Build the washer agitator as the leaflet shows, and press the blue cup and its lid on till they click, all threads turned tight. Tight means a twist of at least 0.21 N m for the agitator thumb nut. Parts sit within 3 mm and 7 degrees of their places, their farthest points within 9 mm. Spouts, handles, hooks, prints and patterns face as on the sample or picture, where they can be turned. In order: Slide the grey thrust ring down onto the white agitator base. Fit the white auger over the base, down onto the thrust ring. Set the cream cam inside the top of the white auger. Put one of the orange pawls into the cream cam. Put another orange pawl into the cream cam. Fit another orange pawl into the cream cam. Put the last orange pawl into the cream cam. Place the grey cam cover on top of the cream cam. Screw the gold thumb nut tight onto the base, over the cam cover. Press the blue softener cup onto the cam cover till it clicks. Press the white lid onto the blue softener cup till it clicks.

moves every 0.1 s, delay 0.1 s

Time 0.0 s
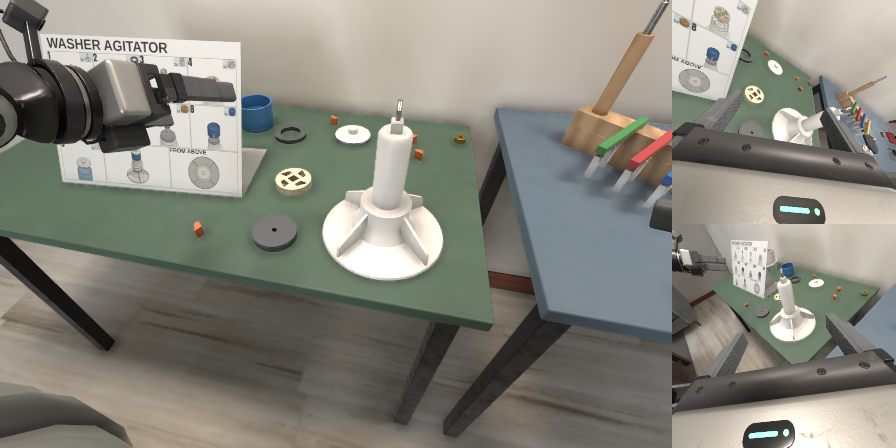C545 R564539306441535573577498564110e596583231 L453547356548539579585458469110e387573275 E523545

hold
R505498498499502499500 L497494500
R514494495497505498500 L492485499
R525489492495508496500 L492472499
R533486489492511495500 L495460500
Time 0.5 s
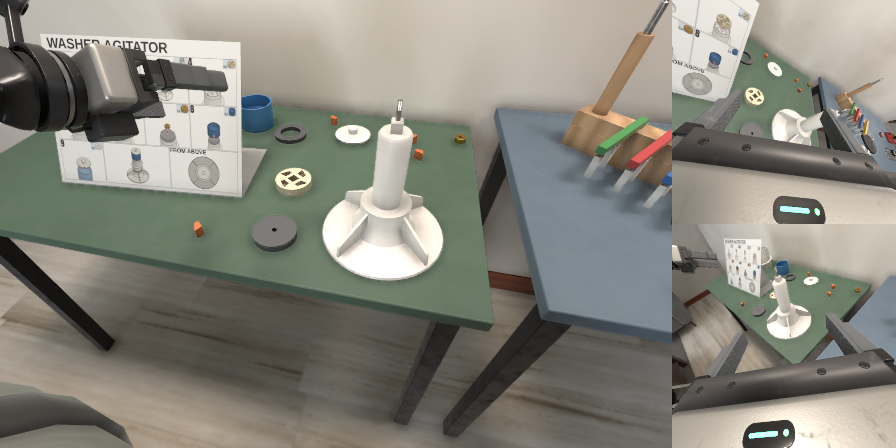C545 R569537304446539574580498559110e598581230 L451542355548539578585458469110e386571277 E523545

R541484486490513494500 L501454500
R546481484489515494500e531460484 L507455500
R545481484489515495500e532454473 L508462501
R540484486490514496500e526456470 L505472501
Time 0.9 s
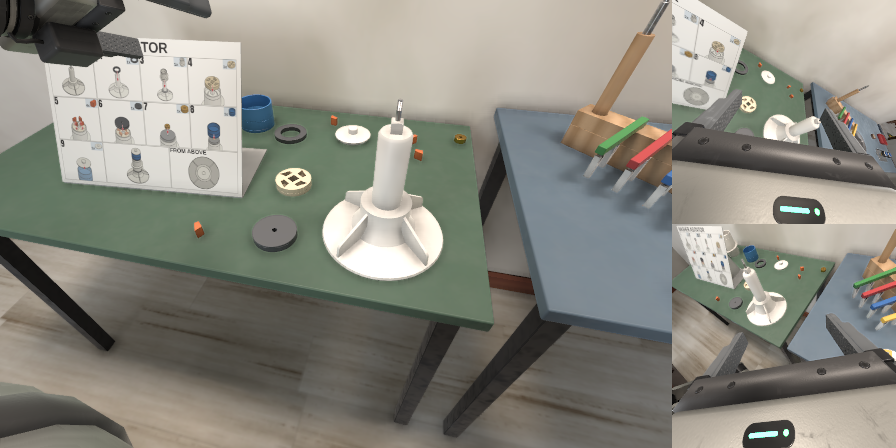C545 R587530298465554577591499542110e610567226 L452523355548539579585458469110e381555287 E523545

R531487489492511497500e517465476 L502483500
R522490491494507499500e510473481
R513495495496504499500e506483486
R505498498
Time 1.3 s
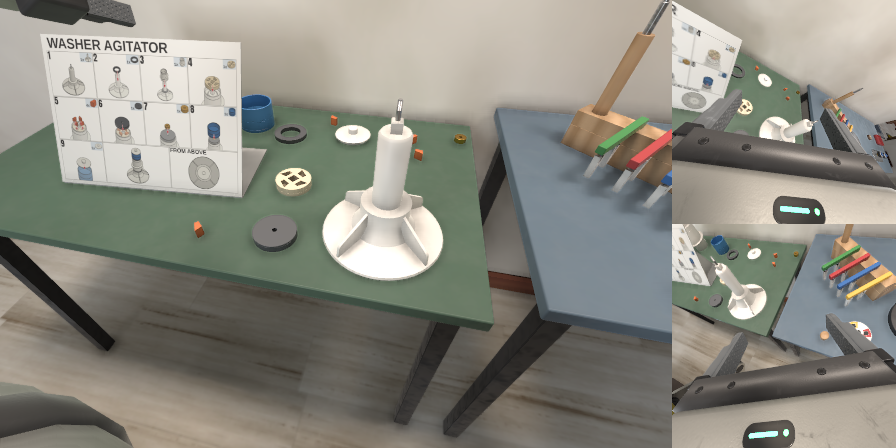C545 R599525293478564574596500528110e618551215 L453517355548540578585458469110e380545290 E523545

hold
hold
hold
B496500500
B484500500
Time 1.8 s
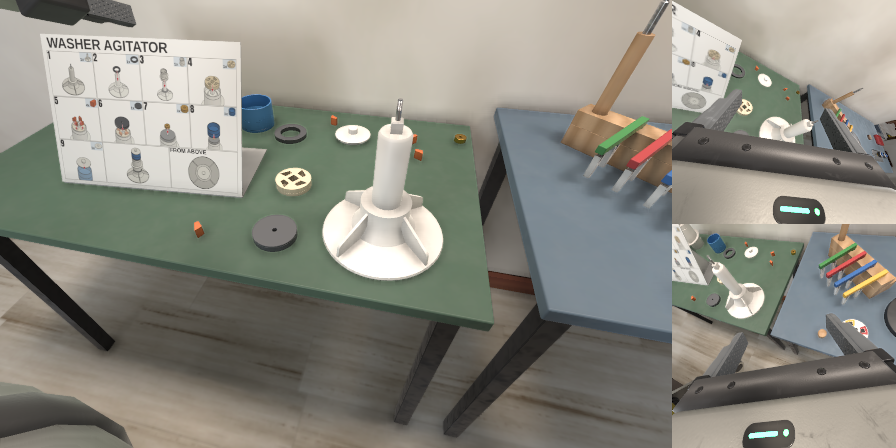C545 R600524292479565573596500527110e619549213 L453517355548539579585458469110e380545290 E523545

B470500500
R499499498 B457500500
B448500500
B443500501
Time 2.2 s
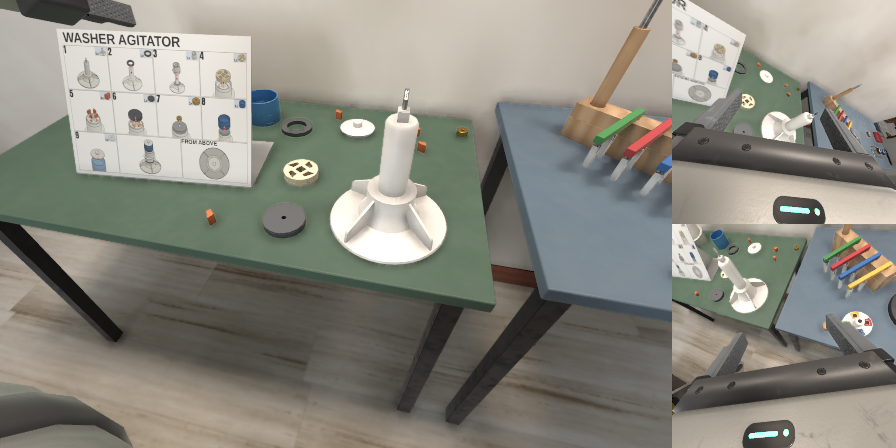C545 R600524293479565573596500528110e619549213 L453517355548540578585458469110e380545290 E523545

B443500501
B448500500
B458500500
B471500500
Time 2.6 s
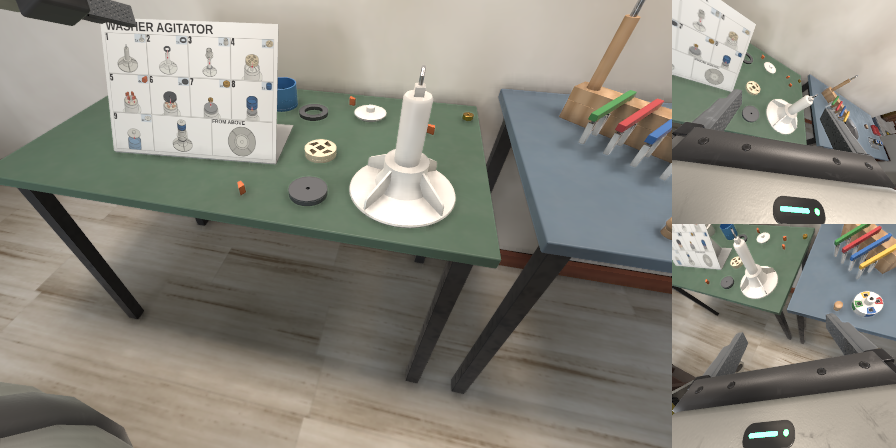C545 R600524293479564574596500528110e619549213 L453517355548539579585458469110e380546291 E523545

B486500500
B497500503
B501500512
B501500525
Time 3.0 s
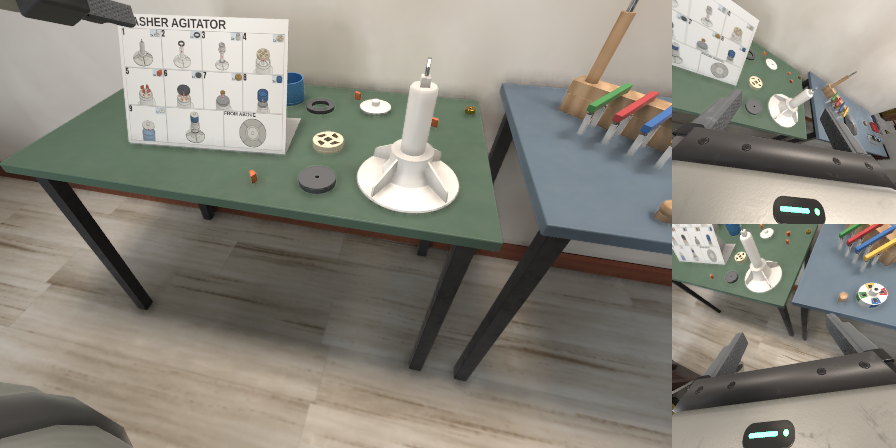C545 R600524293479564574596500527110e619549213 L453517355548539579585458469110e380546290 E523545

R499499500 B500500537
L499500500 B500500547
R499500501 B500500556
L499500500 B500500564
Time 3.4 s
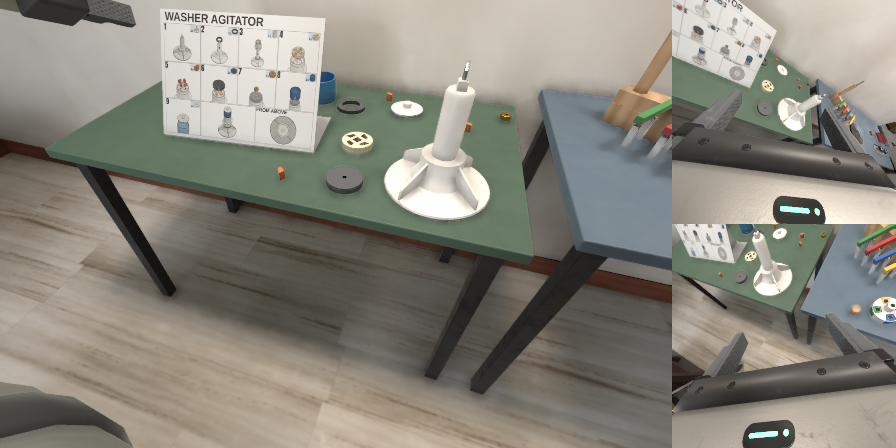C545 R600524293479564573596500528110e619549213 L453517355548539579585458469110e380546290 E523545

B499500569
B499500573
R500500500 B500500575
L500500500 B500500575
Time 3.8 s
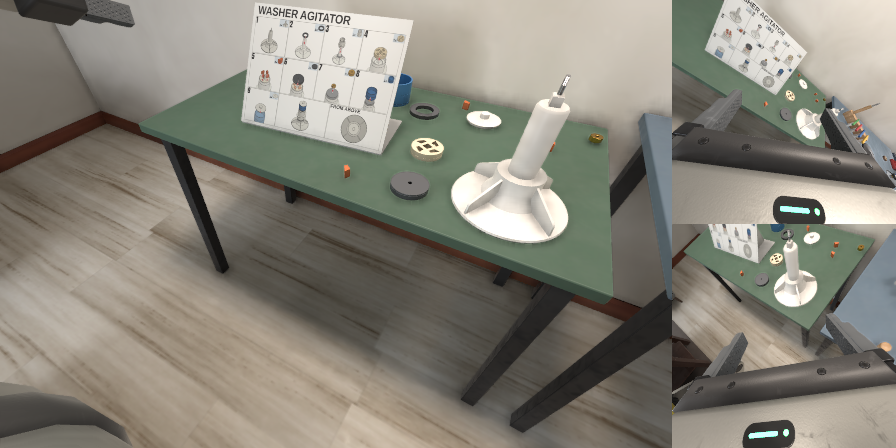C545 R600524293479565573596500528110e619549214 L453517355548539579585458469110e380546290 E523545

B500500573
B500500569
B500500562
B500500554
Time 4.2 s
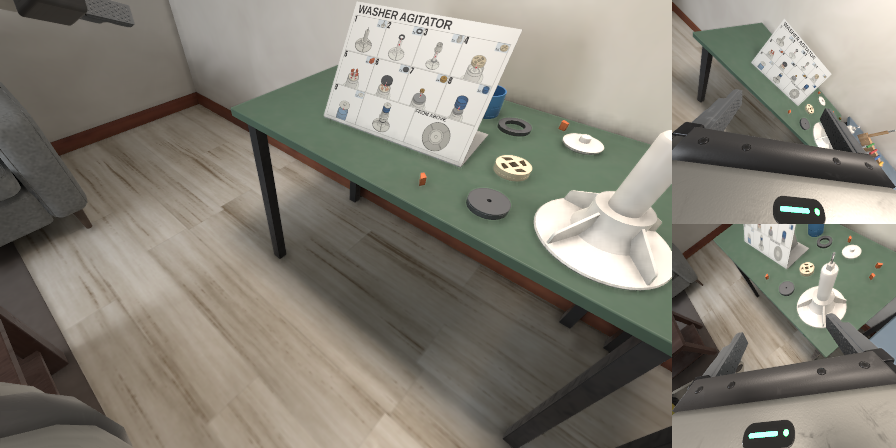C545 R600524293479565573596500528110e619549214 L453517355548539579585458469110e380546290 E523545

B500500545
B500500535
R501500499 L501500500 B500500523
B500500511
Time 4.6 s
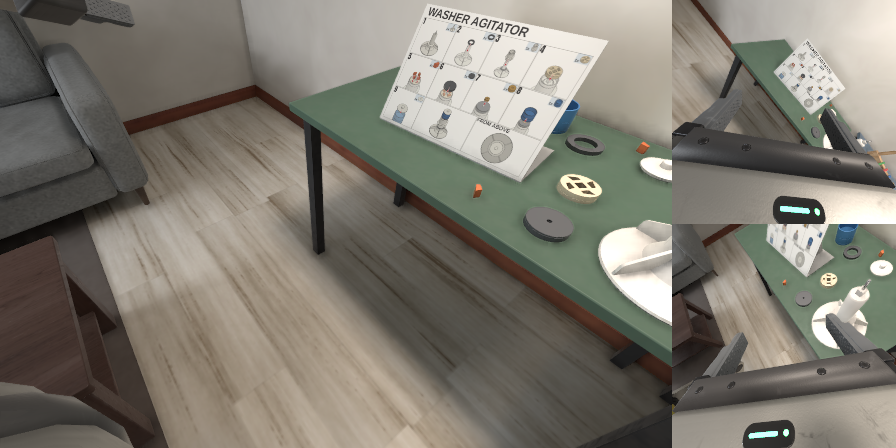C545 R600524293479565573596500528110e619549213 L453517355548539578585458469110e380546290 E523545

R501500499 L502500500 B504500502
B511500499
B522500500
B532500501
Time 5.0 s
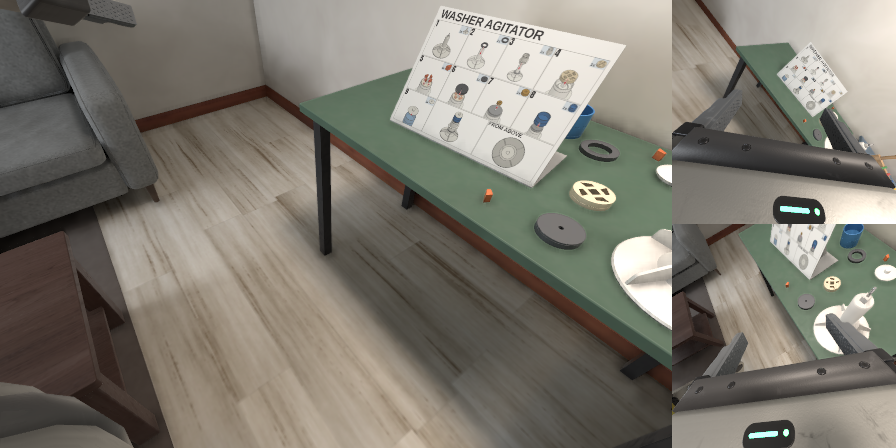C545 R600524293479564574596500527110e619549213 L454517355548539579585458469110e380545291 E523545

B541500500
B549500500
L500500501 B556500500
B560500500
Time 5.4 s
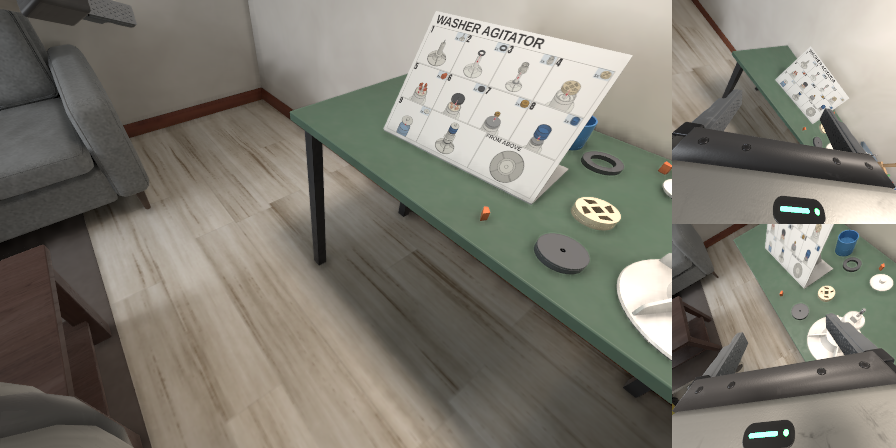C545 R600524293479564574596500527110e619549213 L453517355548539579585458469110e380545291 E523545

B564500500
B566500500
B566500500
B564500500
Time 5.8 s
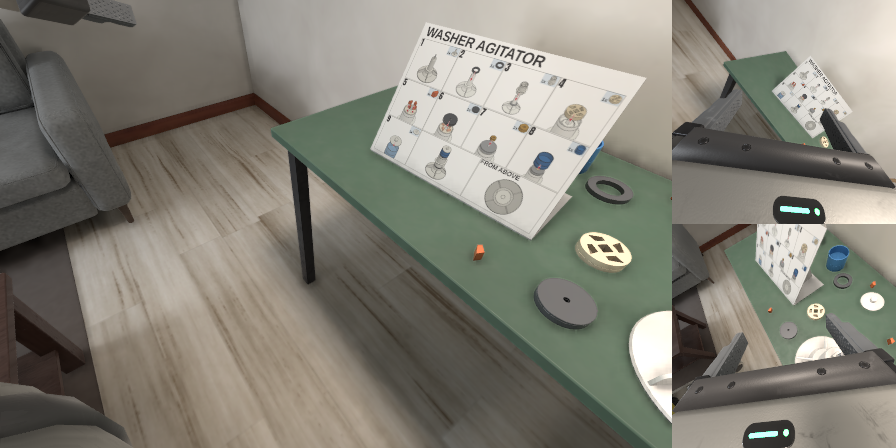C545 R600524293479565574596500528110e619549213 L453517355548539579585458469110e380545290 E523545

B561500501
B557500501
B551500500
B544500499
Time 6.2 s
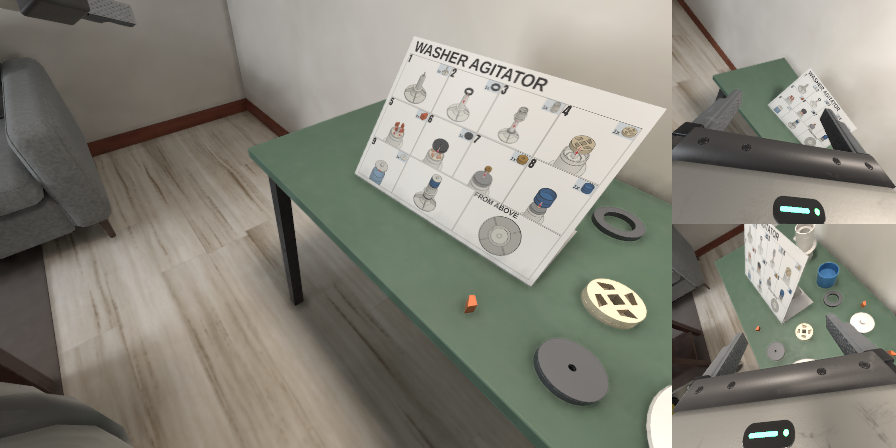C545 R600524293479565573596500528110e619549213 L453517355548539578585458469110e380545290 E523545

B536500500
B526500500
B516500500
hold
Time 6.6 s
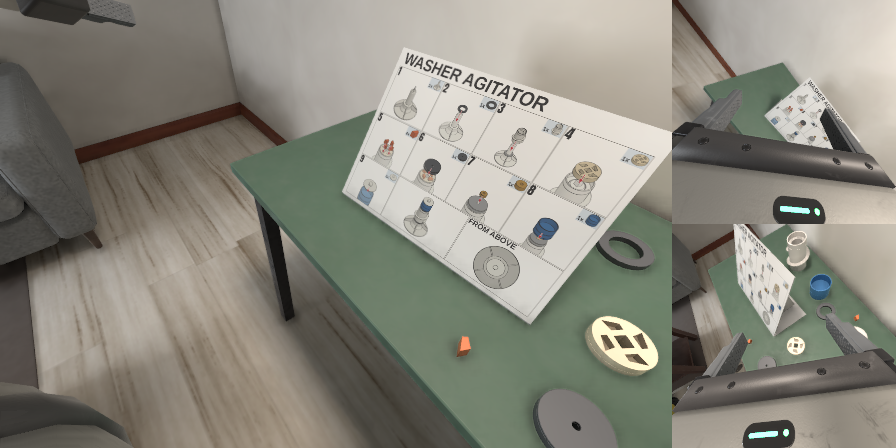C545 R600524293479565573596500528110e619549213 L453517355548540578585458469110e380545290 E523545

B501500496
B499500488
B500500479
R501500499 B500500470
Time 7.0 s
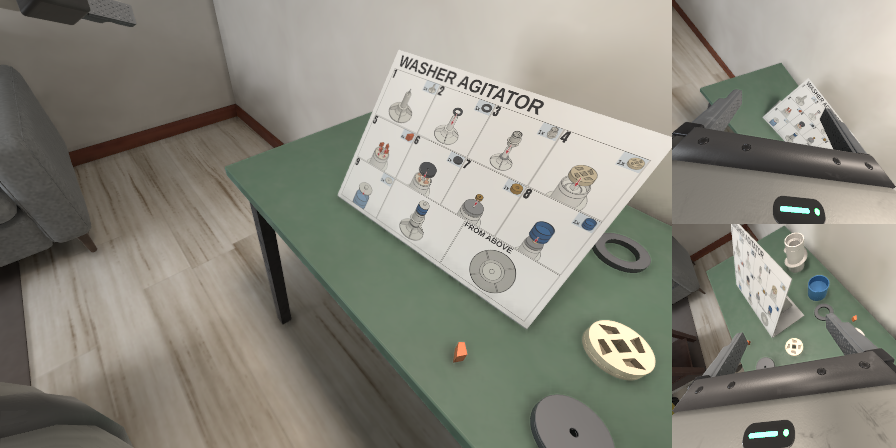C545 R600524293479565574596500528110e619549213 L453517355548539579585458469110e380545290 E523545

L501500500 B501500462
R500500499500501500500 L501500500 B501500455
B500500448
B500500441
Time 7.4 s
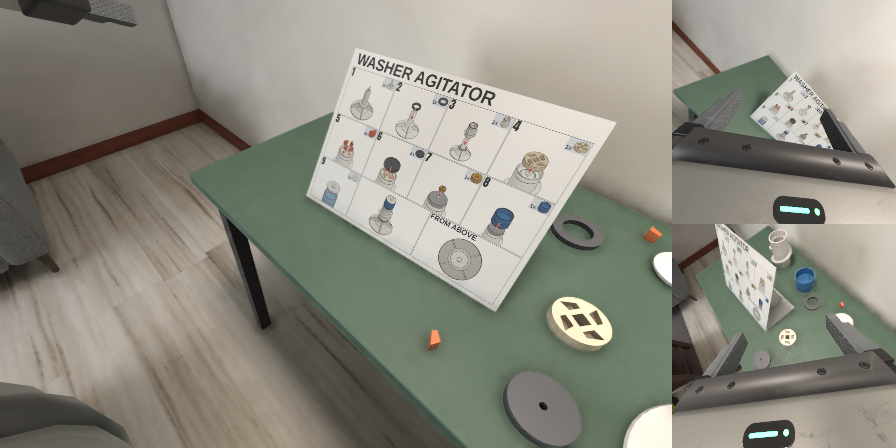C545 R600524292480565574596500527110e619549213 L454517355548539578585458469110e380545290 E523545

B500500435
R501500500 L501500501 B500500431
B500500427
B500500423
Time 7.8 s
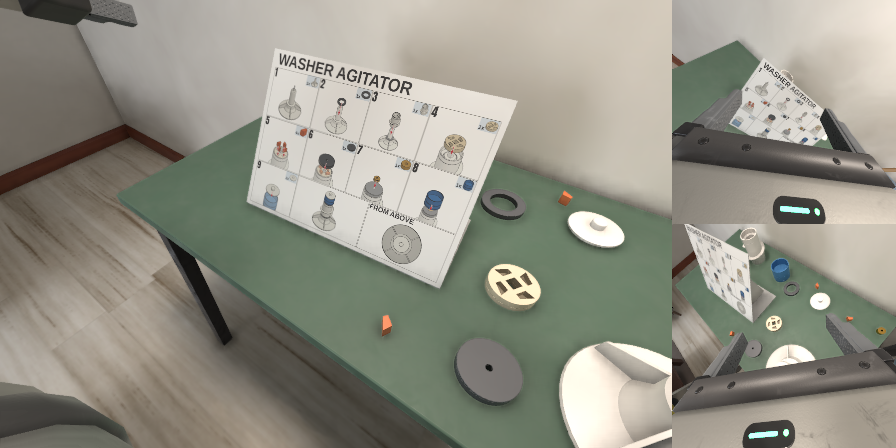C545 R600524292480564574596500527110e619549213 L454517356548540578585458469110e380545290 E523545

B500500421
B500500420
B500500420
B500500420
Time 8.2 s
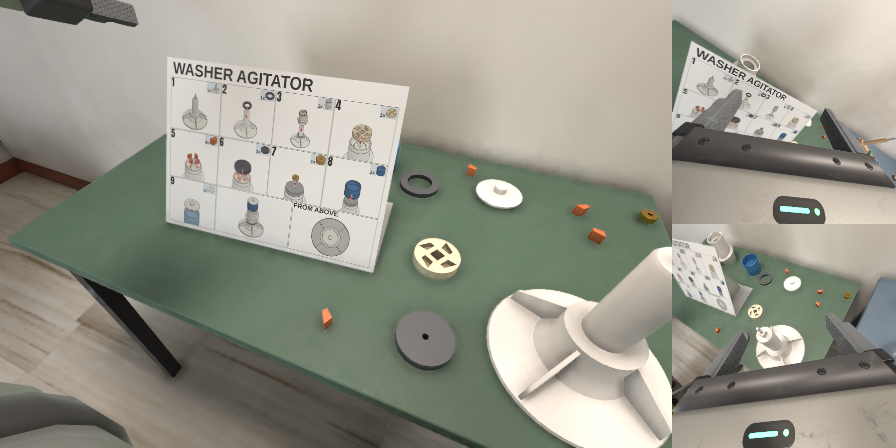C545 R600524292480564574596500527110e619549213 L454517356548540579585458469110e380545290 E523545

B500500422
B500500424
B500500428
B500500432
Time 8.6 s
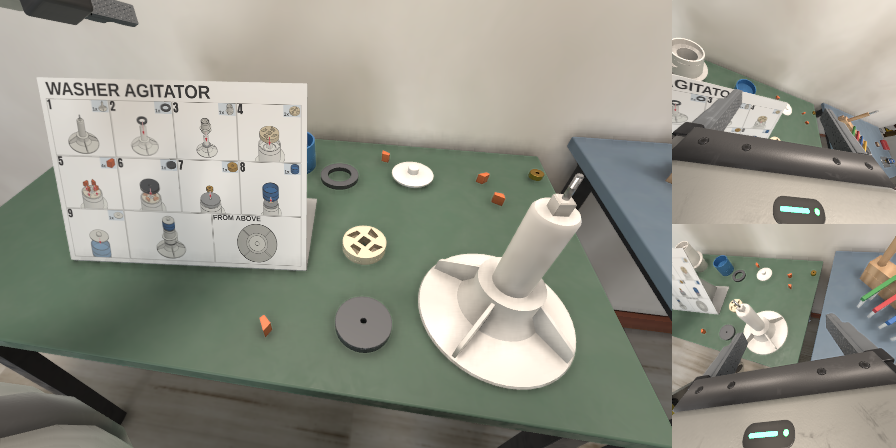C545 R600524292480564574596500527110e619549213 L454517356548540579585458469110e380545290 E523545

B500500437
B500500443
B500500450
B500500457
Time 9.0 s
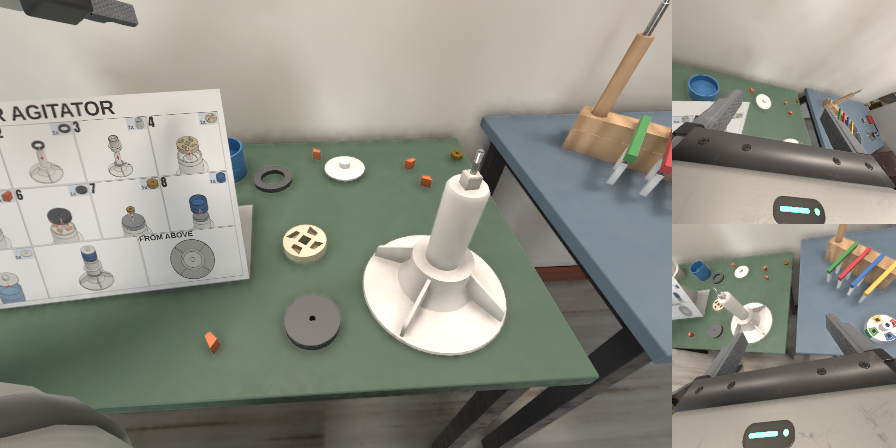C545 R600524292480564574596500527110e619549213 L454517356548539579585458469110e380545290 E523545

L499500500 B500500464
R499500501 B500500472
L499500499 B500500481
B500500490
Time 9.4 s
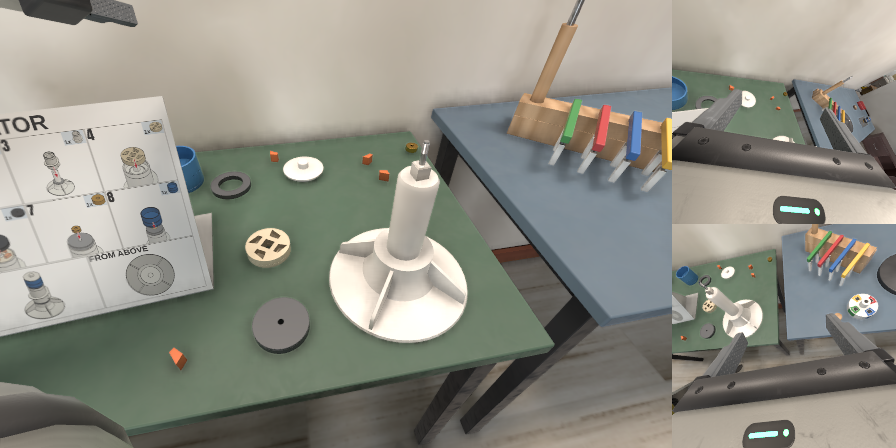C545 R600524292480564574596500527110e619549213 L454517356548539579585458469110e380545290 E523545

L499500500
hold
hold
hold
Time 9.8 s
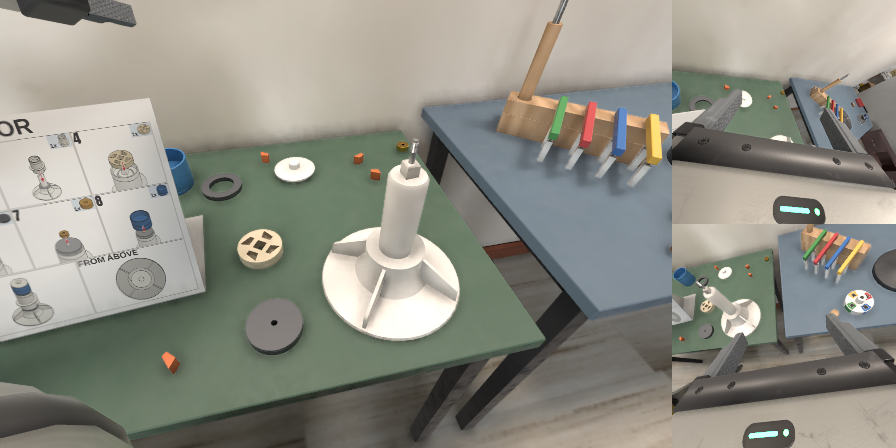C545 R600524292480564574596500527110e619549213 L453517356548539579585458469110e380545290 E523545

hold
L500499501
L500497502501499498500
L501494505503498496500
L501490508504497495500
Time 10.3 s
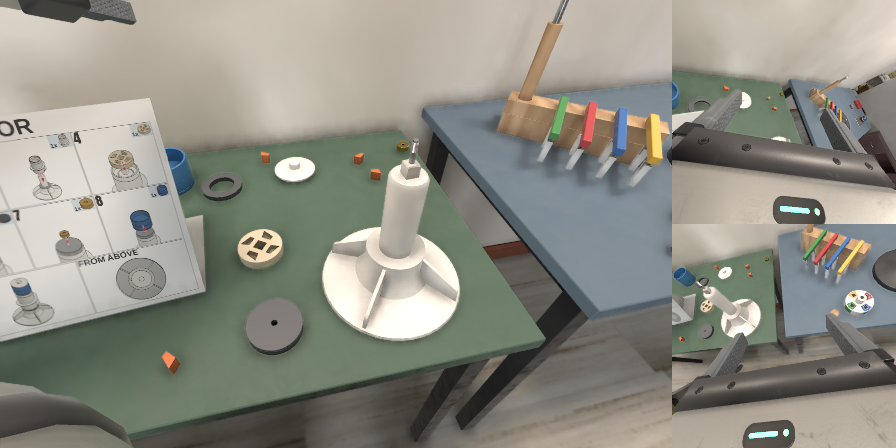C545 R600524292480564574596500527110e619549213 L453516356548537580585457470110e380545290 E523545

L501486510505496493500e502500504
L501483511506496491500e503502505
L501479513508496489500e502502504
L502476514510496487500e502501504
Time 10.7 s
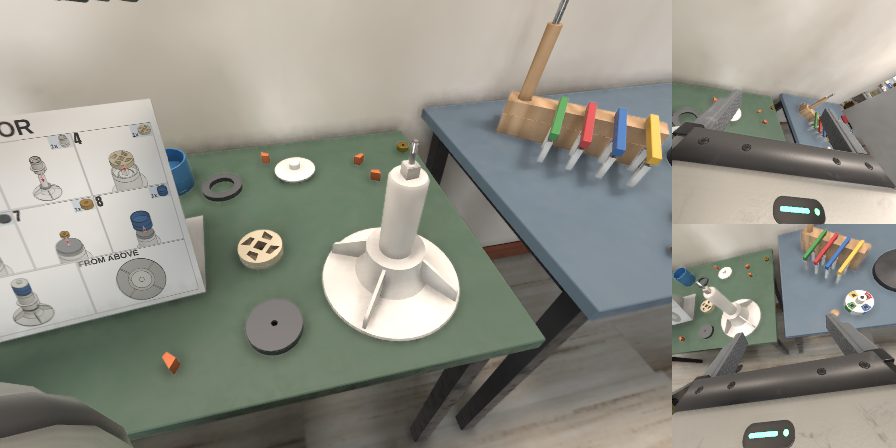C545 R600524292480565574596500527110e619549213 L454510361547525585581449470110e380545292 E523545

L503472513511496486500e503500506
L503468511512497485500e503499506
L504465509514499484500e503500506
L506464506516501484500e505499507
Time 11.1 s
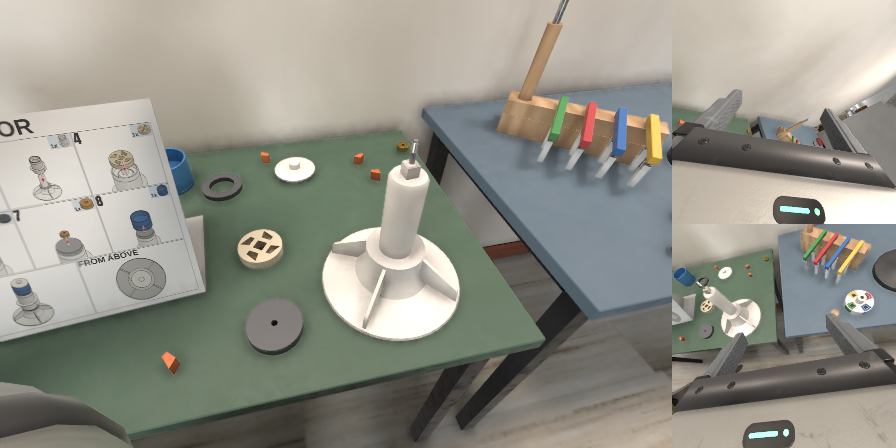C545 R600524292480564574596500527110e619549213 L455496366545500589570438464110e382545294 E523545

L509462502517503485500e503500507
L511462496517506486500e505499508
L515464491518509487500e505498508
L519466486518511490500e504497508
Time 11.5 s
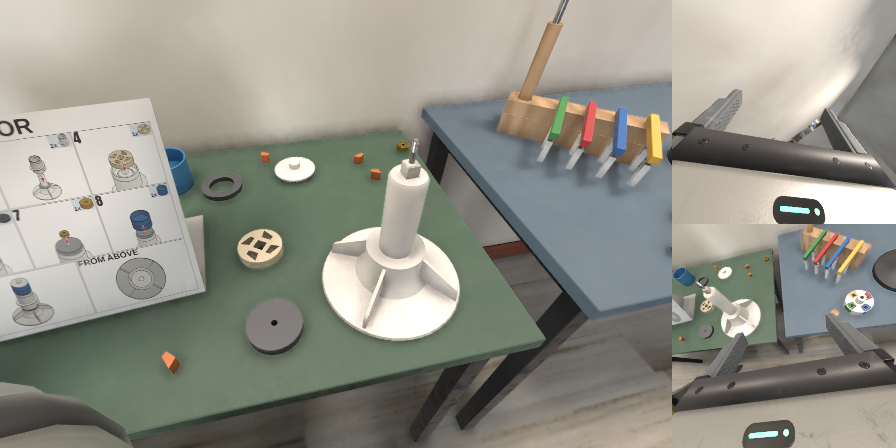C545 R600524292480565574596500527110e619549213 L460479366547467582552435444110e383544297 E523545

L524471481518514493500e504497508
L528477476517517496500e505496508
L533486473516519501500e505494508
L537496471514520505500e503495507
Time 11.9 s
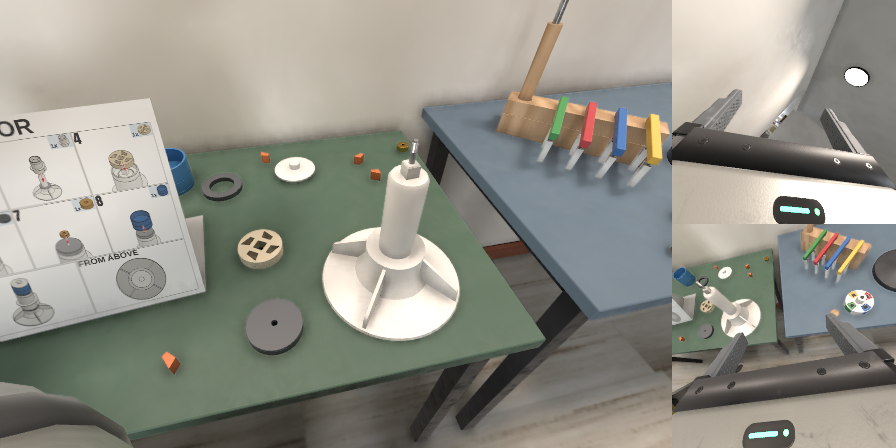C545 R600524292480565574596500527110e619549213 L471468357559444557530449419110e385542301 E523545

L539507470511521510500e504494507
L541518471508521515500e504493507
L540530475505520519500e503493506
L537541480502517524500e504492506
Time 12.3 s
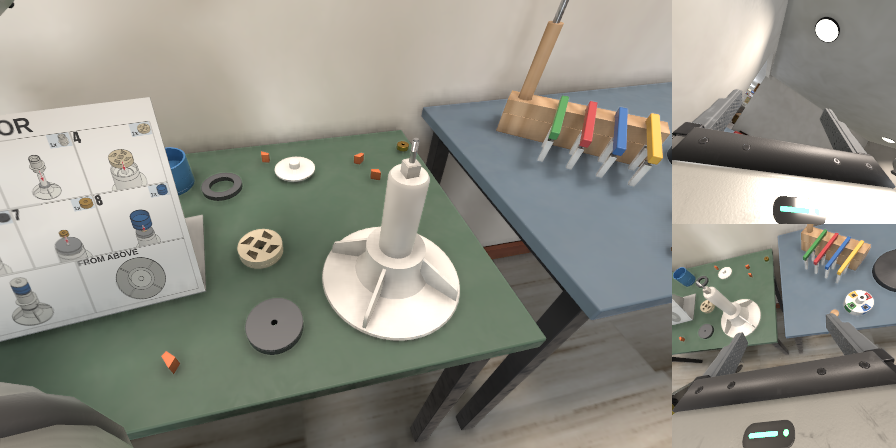C545 R600524292480564574596500527110e619549213 L488473344582450526509466406110e387539304 E523545

L533551485498514528500e504491506
L526558493494510530500e504492506
L518562501492505532500
L509565509490499533500
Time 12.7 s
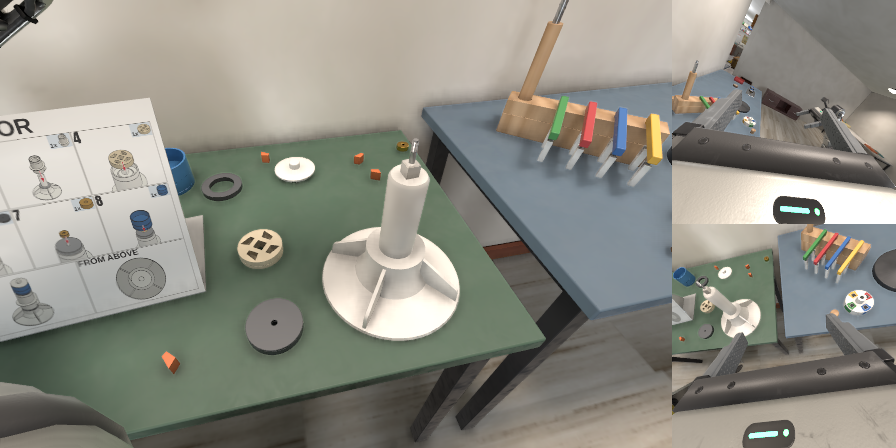C545 R600524292480564574596500527110e619549213 L501496339599490510506465407110e389536307 E523545

L500564517489493533500
L490561524489488532500
L480556530490482530500e503490505
L471549533491477528500e502488503
